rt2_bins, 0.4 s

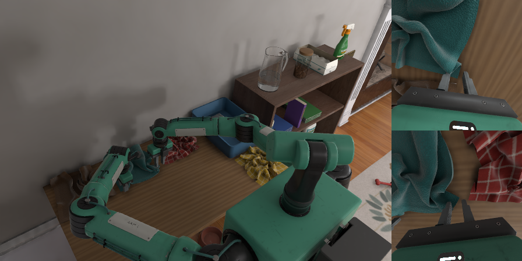R 734 -9 33, 0 8 -100, 1 -100 -8, 25. L 719 191 26, 7 -1 -100, -100 2 -7, 30. Base. Camera -157 535 1158, 57 -49 -66, -62 -78 4

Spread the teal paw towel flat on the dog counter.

0 128 129 120 128 128 128 197 128 128 123 128 128 128 186 128 128 128
